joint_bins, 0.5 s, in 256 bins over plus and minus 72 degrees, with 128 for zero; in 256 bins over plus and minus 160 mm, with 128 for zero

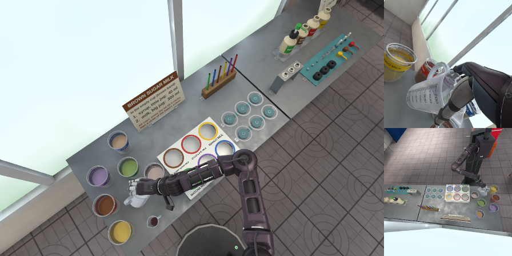R joints 69 58 -86 115 39 -33 42, 524 -117 223, 27 17 -95, 77 56 32, 81, tips 4 -13 101, 20 86 105, 1 86 105, -15 84 102, -25 97 79. Torso joints 740. Base. Camera 308 -147 1186, 20 -32 -93, -82 -58 2

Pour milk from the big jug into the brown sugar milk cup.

130 110 122 132 121 83 135 227 128 128 128 128 128 128 128 128 128 128 128 128 128 128 128 128 128 128 128
